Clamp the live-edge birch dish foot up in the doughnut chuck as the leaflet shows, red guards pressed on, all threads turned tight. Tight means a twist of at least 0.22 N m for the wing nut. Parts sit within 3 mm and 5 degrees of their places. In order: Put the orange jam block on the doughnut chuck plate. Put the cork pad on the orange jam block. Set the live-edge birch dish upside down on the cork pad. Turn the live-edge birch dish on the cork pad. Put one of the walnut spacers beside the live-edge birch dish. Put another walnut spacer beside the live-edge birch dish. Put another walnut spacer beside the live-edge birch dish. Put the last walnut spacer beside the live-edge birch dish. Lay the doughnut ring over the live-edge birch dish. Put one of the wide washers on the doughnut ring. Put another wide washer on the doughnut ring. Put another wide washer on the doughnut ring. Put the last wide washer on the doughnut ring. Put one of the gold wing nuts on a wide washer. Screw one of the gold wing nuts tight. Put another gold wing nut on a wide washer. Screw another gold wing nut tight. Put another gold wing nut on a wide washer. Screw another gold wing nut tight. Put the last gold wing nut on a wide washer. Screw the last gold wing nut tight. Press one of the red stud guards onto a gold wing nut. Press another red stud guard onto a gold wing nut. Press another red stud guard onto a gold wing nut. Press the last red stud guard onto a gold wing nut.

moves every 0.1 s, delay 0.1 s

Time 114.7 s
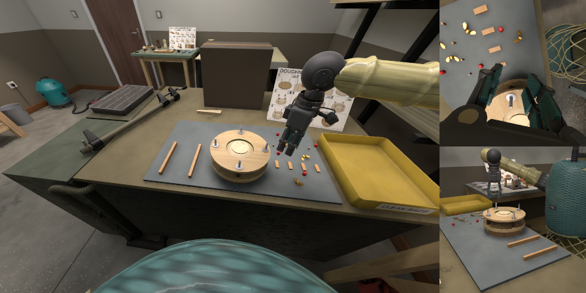C543 R560587342500600500441500419048e665535282

R524519487500460499504e517524478
R522521488500460499500e516524479
R520522489500460499500e514523480
R517524491500460499500e512521482
R514526492500460500500e510521484
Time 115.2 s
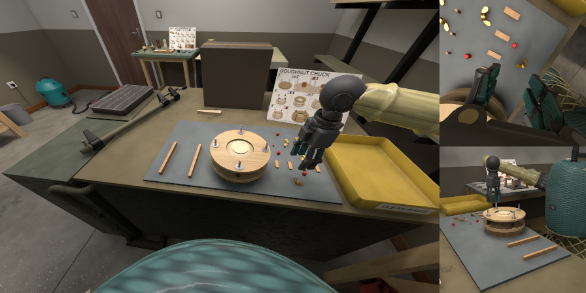C543 R573598335500600500513500401055e674548271

R510528494500460500500e508519488
R507528496500463499500e506515492
R504517498500477499500
R501505499500492500500
hold
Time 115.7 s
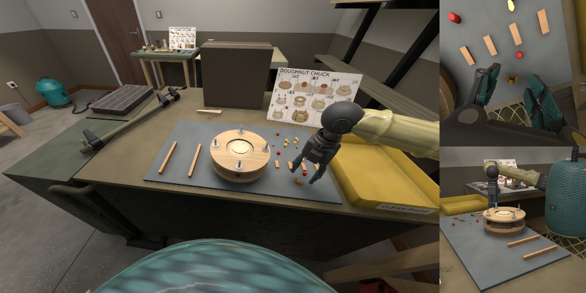C543 R579611332500600500571500429055e678557265

hold
hold
hold
R502513502500501500496
R505526504
R504528503
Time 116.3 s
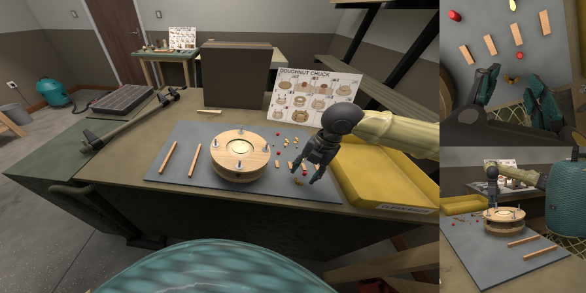C543 R579613332500600500571500430052e678557265

R501521501
R499510499
R500503499
R500500500
R500500500501501500480
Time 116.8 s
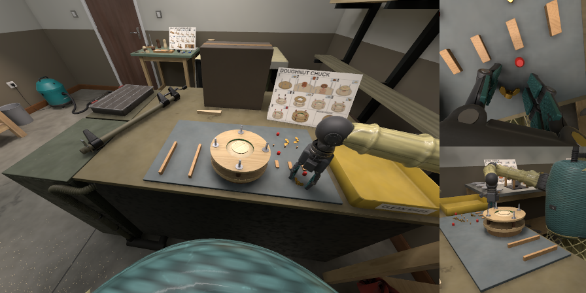C543 R580623333500600500571500430051e679560264

hold
R499500500500500500500
hold
hold
R500501500500500500493
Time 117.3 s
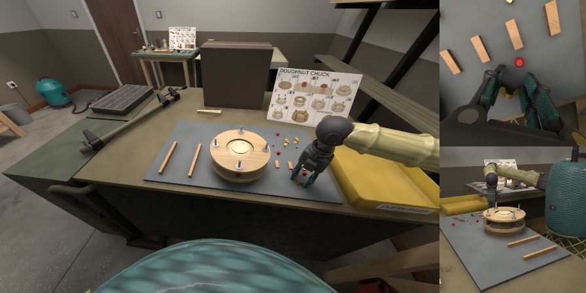C543 R580623333500600500571500429037e679560264

R500501500500500500504
hold
hold
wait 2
R497479501503502497500e498494504
R494456503506505494500e494483510
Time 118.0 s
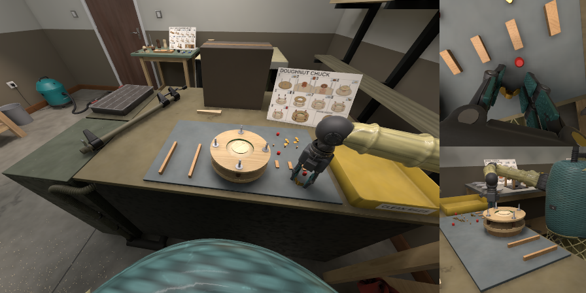C543 R580623333500600500571500429037e679560265

R487445506509507490500e488469521
R480446510510508488500e480461533
R473451514510507487500e471456544
R468455517510506486500e464452549
R463459519509505486500e456451552
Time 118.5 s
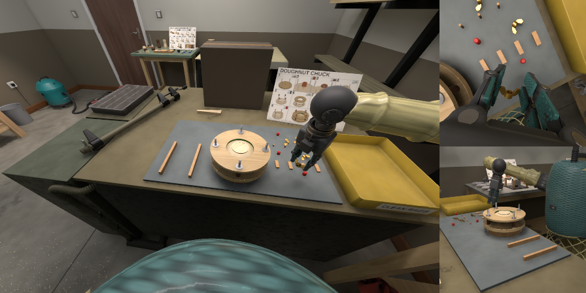C543 R572597337518597515562500421037e670544278

R459463521509503487500e450452550
R456468522510500487500e446456548
R455472523510498487500e442459544
R453477524510496487500e440463540
R451480525511494487500e437463534
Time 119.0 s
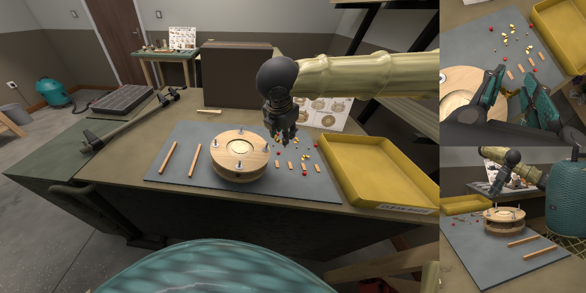C543 R550578349542585530559500419037e643519304

R450487524511491487500e433450518
R450492524511488488500e428440503
R450498524512485488500e427444497
R452506525513483489500e434465504
R458520523514481490500e447489515
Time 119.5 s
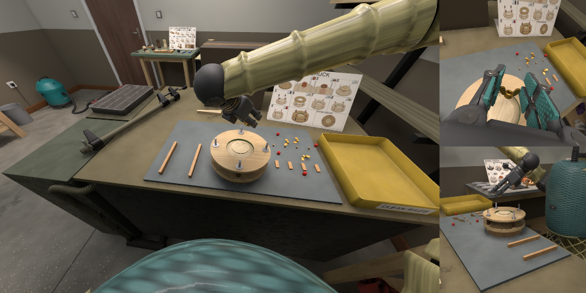C543 R524572363553565555572499431037e605492313

R465533519515479491500e457504521
R476539513514480492500e467510521
R486539507511483494500e477513519
R495531502506489497500e487513515
R500520500e494510510
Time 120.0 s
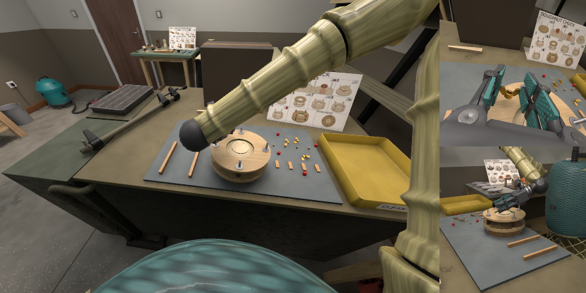C543 R507587372538539584591500458037e581493323

R500510499500499500500e498506505
R500504500
hold
R501500500
R500500500500500500514
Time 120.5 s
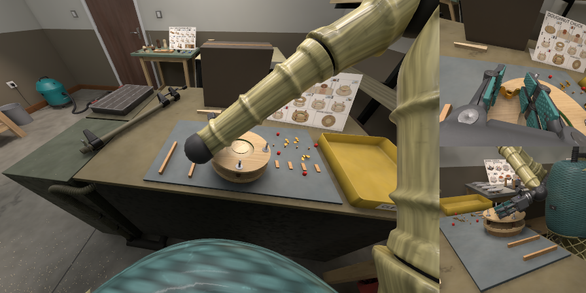C543 R507593372535537586592500462037e579495325

hold
hold
hold
hold
hold
R500490499495506503500
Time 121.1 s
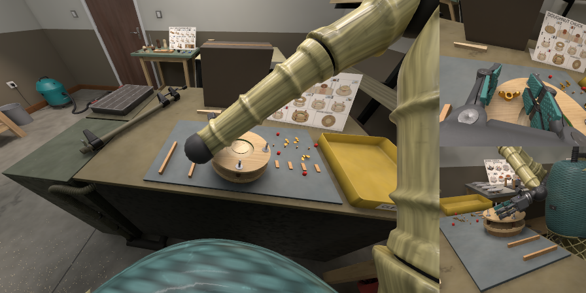C543 R507593372535537586592500462051e579495325

R501482499489513506494e512497495
R501485499485519509500e514504500
R501493499482523512494e513512506
R501497500481525515500e508505501
R501497499482526517497e506498497
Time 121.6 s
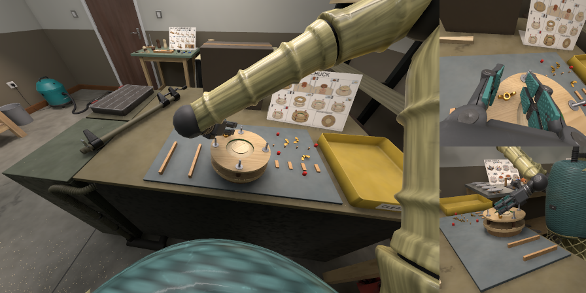C543 R507587371549559565579501439042e584497325

R500498498484526518500
R500501500486525520496
R501504501488525522500e529523507
R501504500490525522500e533525505
R499504500492525523500e536525502
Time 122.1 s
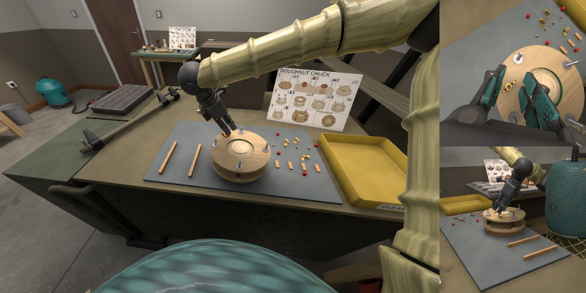C543 R507587371542588520542501409035e593502326

R499505501494526524500e539524499
R500504501497526524500e542522494
R500503500499524523500e541521491
R500502500500515514500
R500501500500505505500
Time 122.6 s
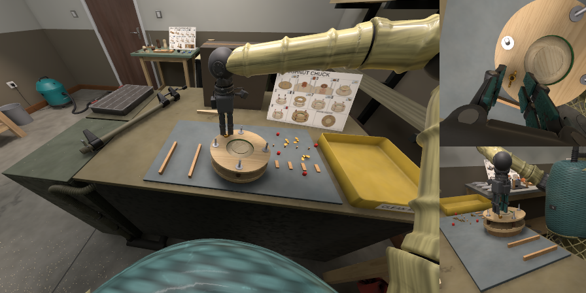C543 R506589371505600500495500400035e613514325

hold
hold
R499508500500502500492
R498516500500504500500
R498517499
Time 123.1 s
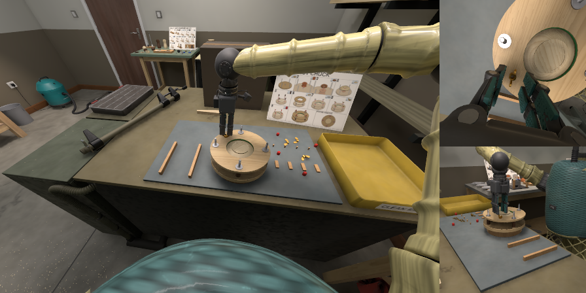C543 R506591371500600500490500401032e615515325

R500513499e502507503
R500507500
R500503500500500500479
hold
hold
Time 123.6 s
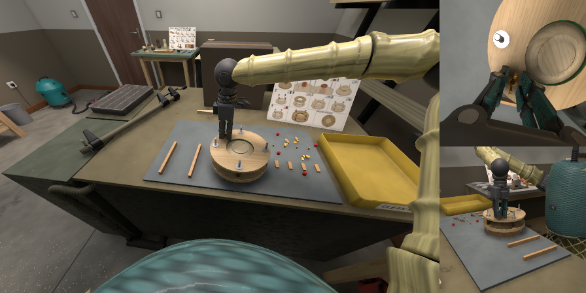C543 R506597371500600500487500401015e615517326

hold
hold
hold
R505483496500490500500
R512468491500479500500e516497488
R523467482501472500500e528501482
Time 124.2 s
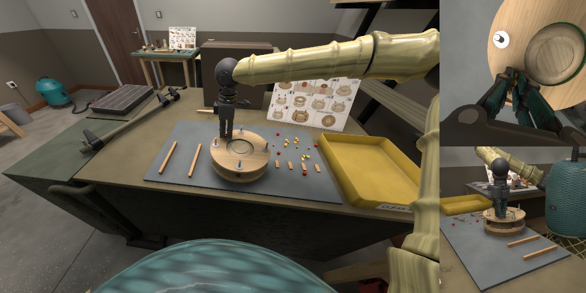C543 R507594370500600500493500400010e616516324

R533476477500468500500e536506478
R538483473500466500500e540511475
R540488470500466499500e542515473
R542493469499466499500e541517471
R540497470499466499500e539518471
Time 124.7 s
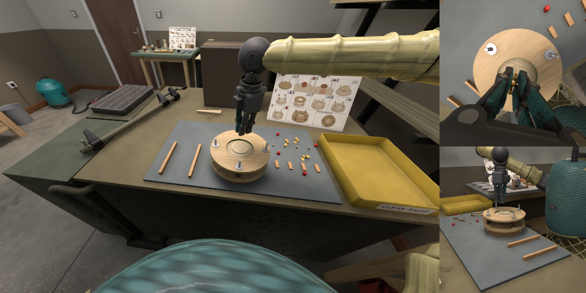C543 R524582358499600501550501413010e636521312

R531502476499471499500e530518478
R522507484499477499500e521516486
R514507490499483499500e514512491
R510505493500488499500
R506503495500492499500
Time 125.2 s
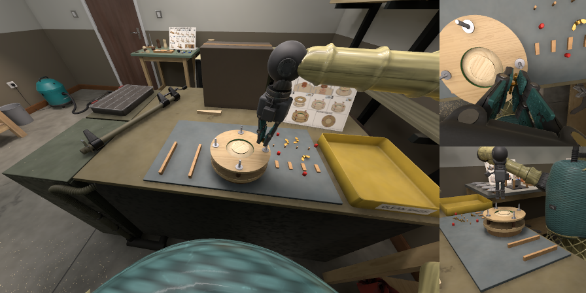C543 R539583346500600500585500447010e651529301

R502501497500496500500
R500501499
hold
R500500500
hold
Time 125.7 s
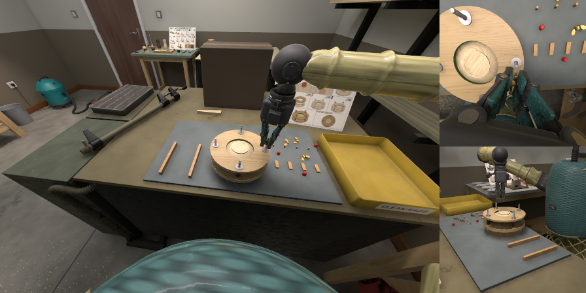C543 R541584345500600500589500454010e652531300

R501500501
R506502510
R510504518
R507506514
R502507505
R499505500
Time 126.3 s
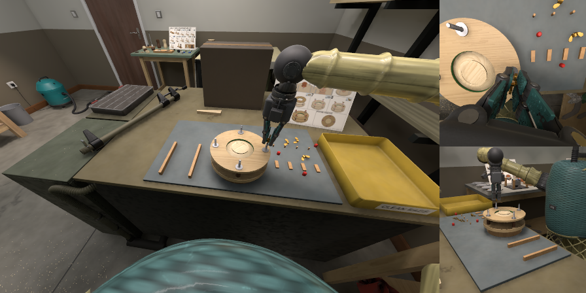C543 R544586350500600499589500454010e653532300

R499503500e500505502
R500503500
R500503500
R499503499
R499504500
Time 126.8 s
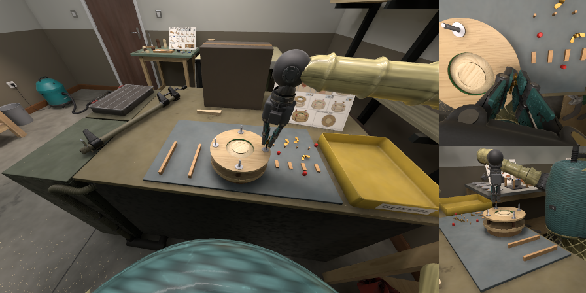C543 R544587350500600500589500454010e653534300

hold
R500500500
hold
hold
R500508500
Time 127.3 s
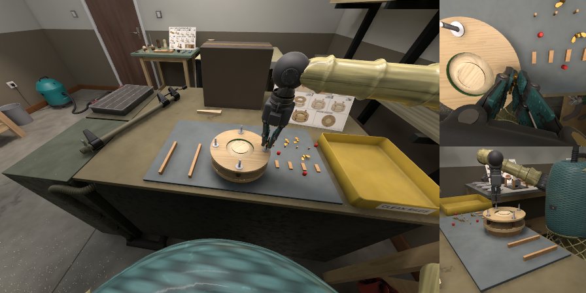C543 R544588350500600500589500454010e654534301

R500516500
R500516500
R500511500
R500505500
R500501500500503500500
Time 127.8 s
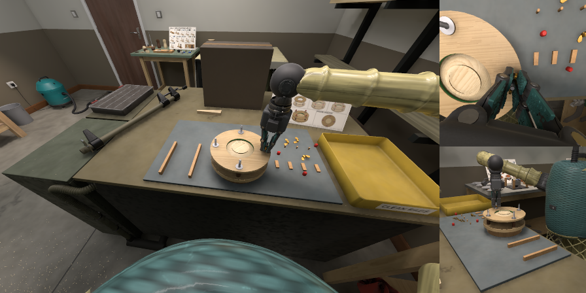C543 R544595350500600500589500454010e654536301

R500501500500521500500e499498500
R500501500500541500500
R500501500500550500500e498490497
R500501500499551500500
R500501500499551501500e496487496
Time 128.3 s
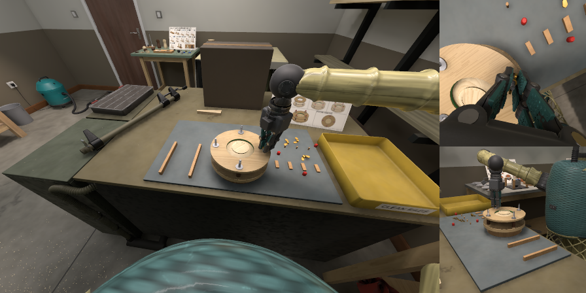C543 R544595351500600500547500412010e653533301

R500501500500552500500
R500501500500552500500e497487495
R500501500500552500500
R500501500500550501500e497488495
R500501500500534501500
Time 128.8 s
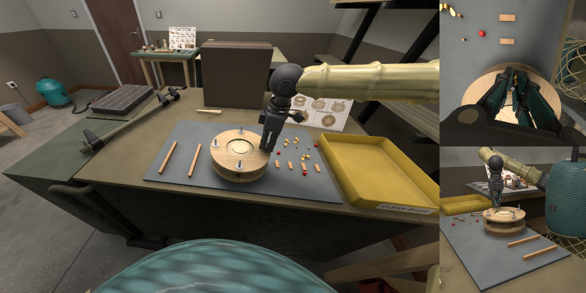C543 R544595351500600500454500411010e651525298

R500501500499514500510
R500501500500503500507
R500501500500500500500
hold
R499499500
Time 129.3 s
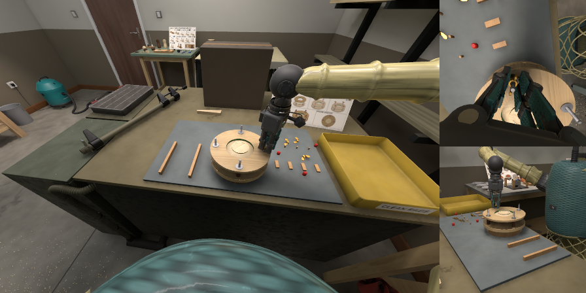C543 R544595350500600500436500423018e651523297

hold
hold
R511496492
R520494484
R519494478e519507477
R508496478
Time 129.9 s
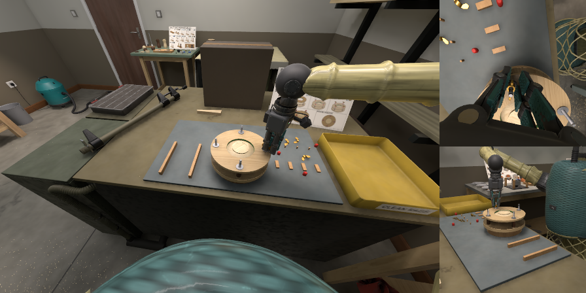C543 R548594347500600500436500423017e655524292

R489499480
R474499484
R469499500e479488523
R470500517e476492529
R471501524e474493530
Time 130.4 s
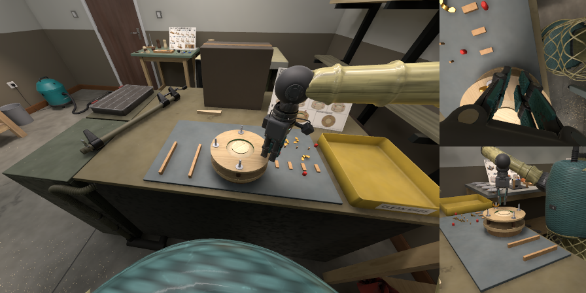C543 R543593340501600500436501423018e652521293

R473500524e475494527
R485500524e484499518
R500500526e495504509
R515500528
R523500528
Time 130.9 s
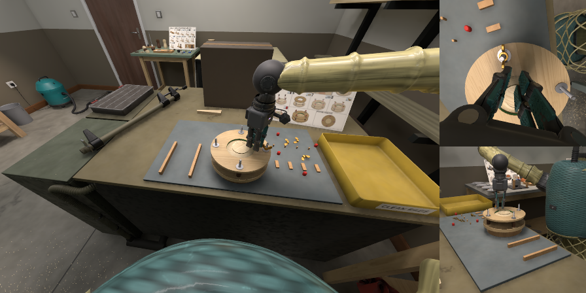C543 R533593353500600499436500423017e642519305

R526500522
R526500513e515510489
R526500496e520510482
R527500481e524508474
R528499475e525508471
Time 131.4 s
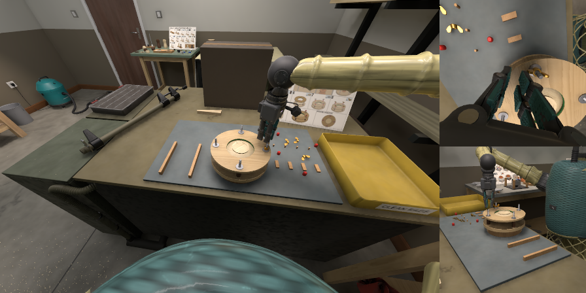C543 R546593361500600499436499423018e649524299

R525500476
R511501476
R495500473
R482500471e498495500
R475500472e493493506
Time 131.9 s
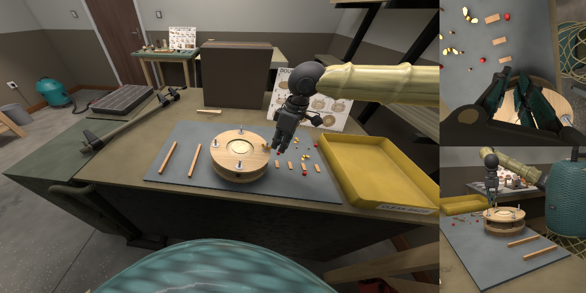C543 R555593348500600500436500423017e658526287

R473500480e488490511
R473499490e484489516
R473499506
R473500520
R472501526
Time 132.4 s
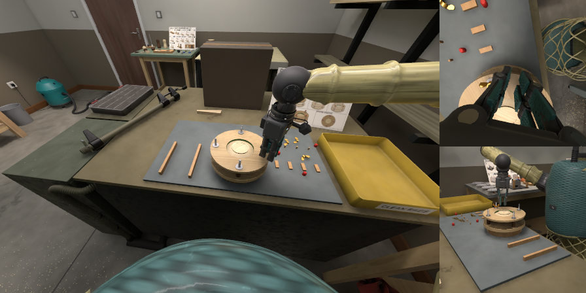C543 R541593340501600500436501423018e651521295

R475501524e477497526
R490500524e489503516
R508500527e500507505
R520499529e507509498
R524499528e510509495
